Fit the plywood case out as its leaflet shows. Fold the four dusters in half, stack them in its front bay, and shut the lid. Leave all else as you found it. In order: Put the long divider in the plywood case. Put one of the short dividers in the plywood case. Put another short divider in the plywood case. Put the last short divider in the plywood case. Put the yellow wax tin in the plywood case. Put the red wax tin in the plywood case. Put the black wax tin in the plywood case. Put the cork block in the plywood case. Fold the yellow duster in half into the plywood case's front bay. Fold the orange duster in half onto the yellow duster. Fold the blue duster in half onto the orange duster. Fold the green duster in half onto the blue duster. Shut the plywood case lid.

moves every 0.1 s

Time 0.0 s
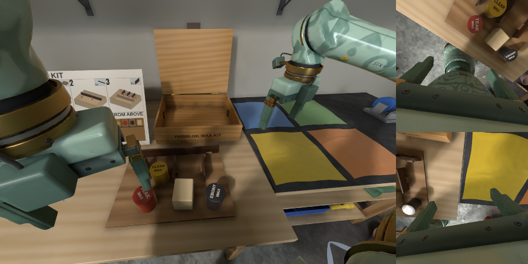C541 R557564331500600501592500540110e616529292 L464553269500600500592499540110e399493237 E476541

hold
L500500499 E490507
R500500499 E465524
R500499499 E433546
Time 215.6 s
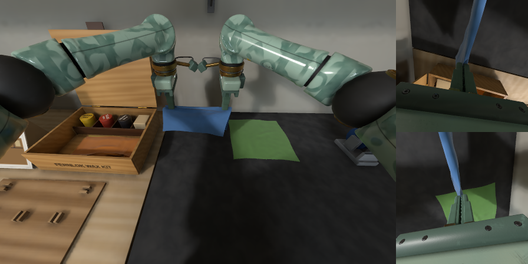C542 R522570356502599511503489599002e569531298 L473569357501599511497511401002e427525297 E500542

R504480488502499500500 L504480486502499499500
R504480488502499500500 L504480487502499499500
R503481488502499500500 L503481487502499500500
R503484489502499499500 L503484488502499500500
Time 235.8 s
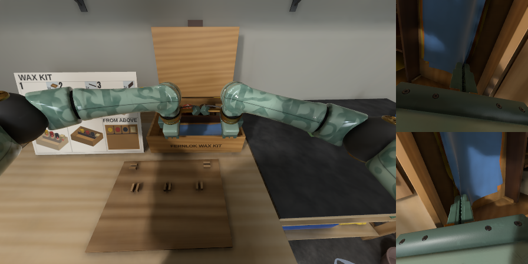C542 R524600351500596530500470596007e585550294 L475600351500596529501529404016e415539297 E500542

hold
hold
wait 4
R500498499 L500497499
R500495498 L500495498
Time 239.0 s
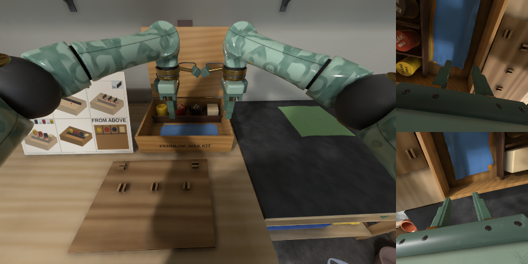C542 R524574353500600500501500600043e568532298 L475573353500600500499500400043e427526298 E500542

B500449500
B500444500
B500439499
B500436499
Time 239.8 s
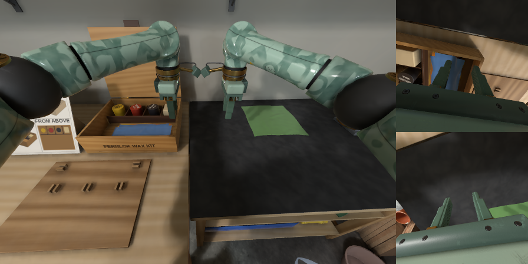C542 R524574353499600500501500600043e567532298 L475573353500600500499500400043e426526298 E500542

B500452499
B500459500
B500469500
B500479499
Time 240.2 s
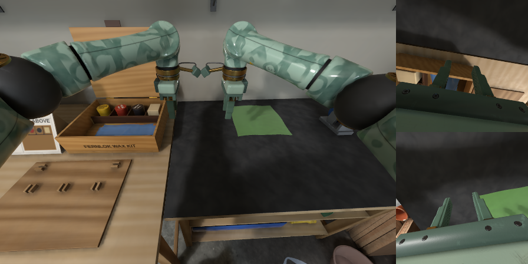C542 R524574353499600500501500600043e569532298 L475573353499600500499500400043e428526298 E500542

B500489499
hold
B501498499
B504495498
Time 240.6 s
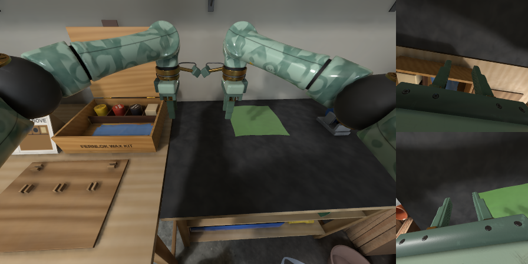C542 R524574353500600500501500600043e571532297 L475573353500600500499500400043e430526298 E500542

B506492497
B508490495
B509487494
B511485494
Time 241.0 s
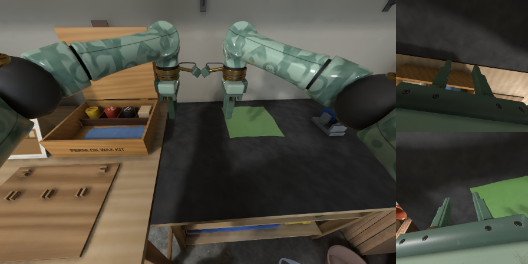C542 R524574353500600500501500600043e570532297 L475573353500600500499500400043e429526297 E500542

B512483493
B513482491
B515480491
B516479491
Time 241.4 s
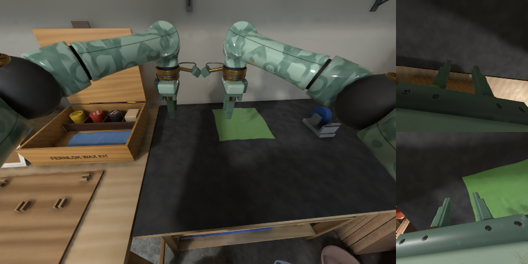C542 R524574353500600500501500600043e569532297 L475573353500600500499500400043e428526297 E500542

B516477490
B517477489
B517476489
B517476489
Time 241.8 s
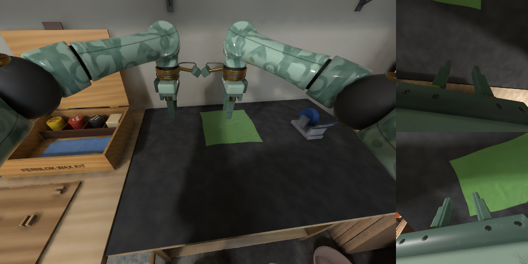C542 R524574353500600500501500600043e569532297 L475573353500600500499500400043e428526296 E500542

B517476490
B517477490
B517478490
B516478490
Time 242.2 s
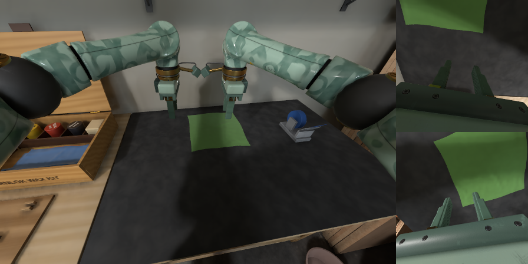C542 R524574353499600500501500600043e569532297 L475573353500600500499500400043e428526297 E500542

B515479491
B514481491
B513483492
B512484493
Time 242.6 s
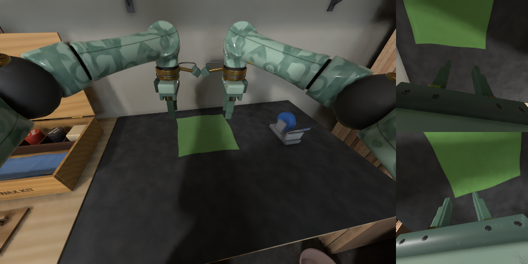C542 R524574353499600500501500600043e569532297 L475573353500600500499500400043e429526297 E500542

B510486494
B508489495
B507491496
B505493497
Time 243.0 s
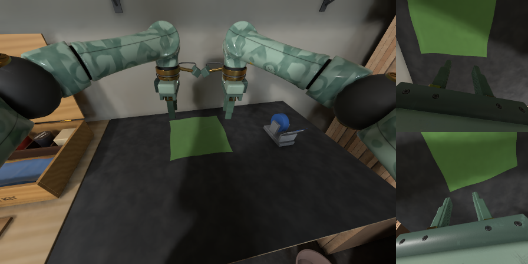C542 R524574353499600500501500600043e570532297 L475573353500600500499500400043e429526297 E500542

B503496498
hold
hold
hold
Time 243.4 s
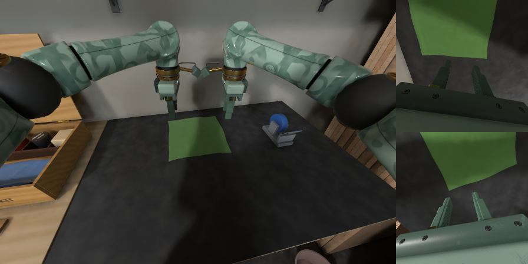C542 R524574353500600500501500600043e571532298 L475573353500600500499500400043e430526298 E500542

hold
hold
B501500506
B504501519
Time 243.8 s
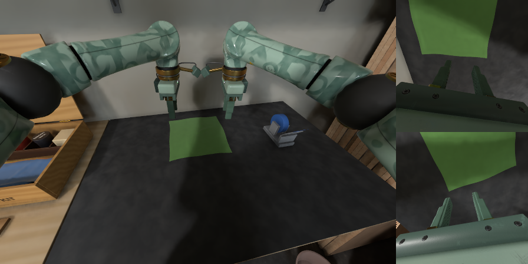C542 R524574353499600500501500600043e571532297 L475573353500600500499500400043e430526298 E500542

B507501530
B507501530
B504501519
hold
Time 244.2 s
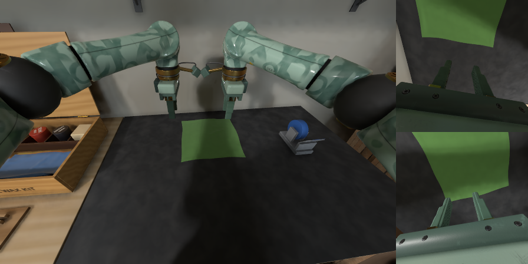C542 R524574353500600500501500600043e571532297 L475574353500600500499500400043e430526298 E500542

hold
hold
hold
hold
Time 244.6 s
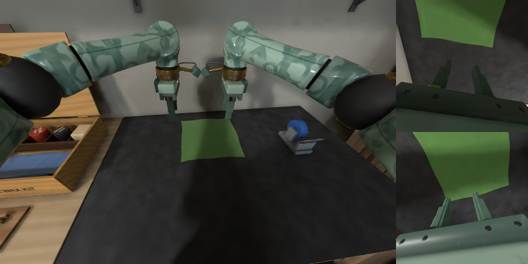C542 R524574353500600500501500600043e570532297 L475573353500600500499500400043e430526298 E500542

hold
R501502500 L501502500
R503506502500499500500 L503506501500499500500
R506511504 L506512501
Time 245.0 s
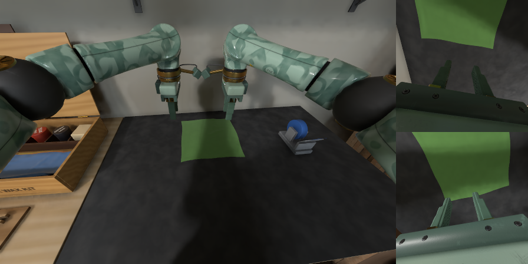C542 R525576354500600500500500600043e571533298 L476575353500600500500500400043e430526298 E500542

R508516506500498500500 L508517502500498500500
R509520509 L509521504501497500500
R510523510500498500500 L511523504501497500500
R511524509501497500500 L512525504500498500500
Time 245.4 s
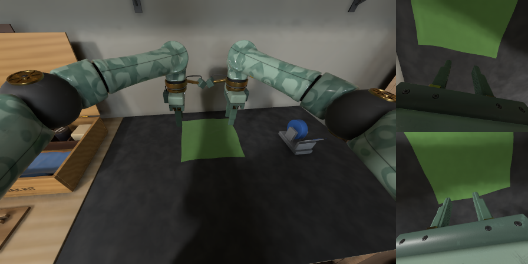C542 R529586357500600500497500600043e571539298 L480585355500600500504500400043e434532299 E500542

R512524509501497500500 L512525504500498500500
R512524510500497500500 L512525504501497500500
R511524510500497500500 L511525504501497500500
R509525508501498500500 L509526504500497500500
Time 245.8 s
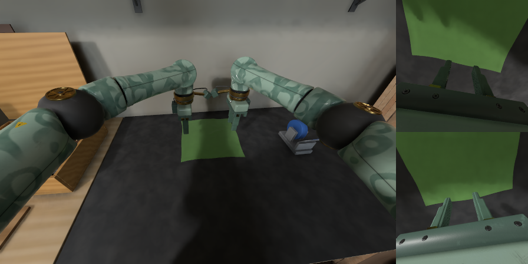C542 R534597362500600500492500600043e570545298 L485597358499600500508500400043e441539300 E500542

R508526506501498499500 L508525503
R504525503 L505523501
R501521501 L501520500501500499500
R500514500 L500514499
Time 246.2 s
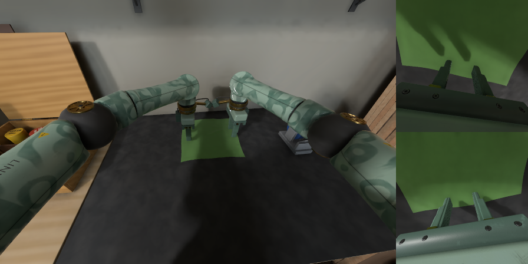C542 R536607363500600500491500600043e568551298 L487607358500600500509500400043e445545299 E500542

R500508499 L500508499
R500504499
hold
hold
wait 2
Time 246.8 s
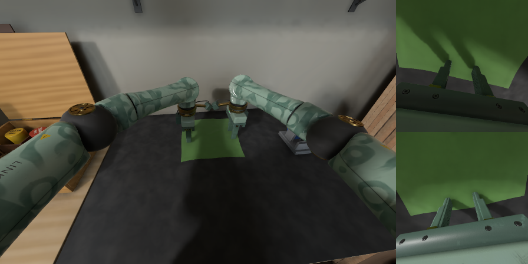C542 R536609363500600501491499600043e568553298 L487608358500600501509501400043e445547299 E500542

L500500500
R500500499 L500501500
R500502499 L500502499
R500503500 L500503499
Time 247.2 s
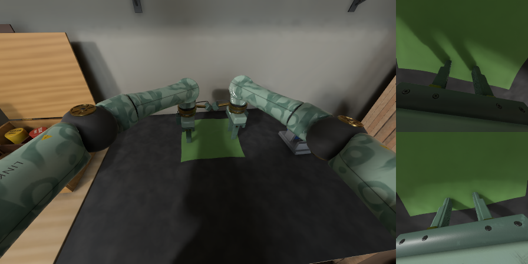C542 R536610363500600501491499600043e568553298 L487609358500600501509501400043e445547299 E500542

R500503500 L499503499
R499503499 L500502500
R500504499 L500503500
hold
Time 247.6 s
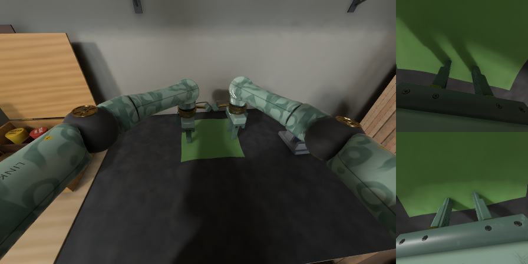C542 R536610364500600501491499600042e568554298 L487610359500600501509501400042e446548300 E500542

hold
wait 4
R500503499
R500503499499500500500
L500503500499500500500
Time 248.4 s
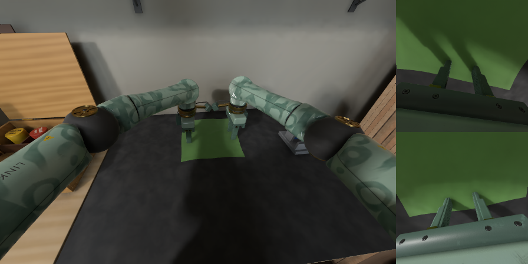C542 R536610364500600500491500600043e567553298 L487610359500600500509500400043e446548300 E500542

hold
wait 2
R500504499
hold
hold
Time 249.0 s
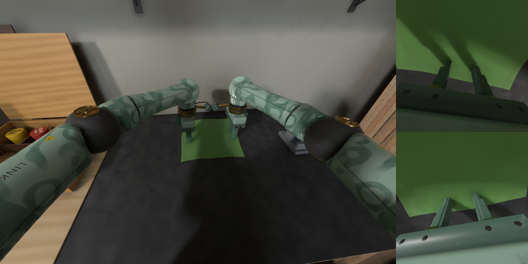C542 R536610364500600500491500600043e567553298 L487610359500600500509500400043e447548300 E500542

R500503499499500500493 L500503500500500501493
hold
R500504499500500500494 L500503500500500500490
L499503500500500500494
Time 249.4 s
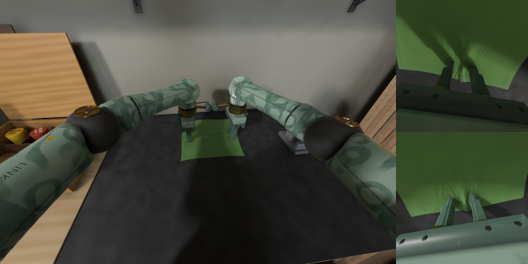C542 R536610364500600501490499600031e567553298 L487610359500600500509500400033e447548300 E500542

R500503500
R500503500
R500503500500501500495 L500502500500500500494
L500503500
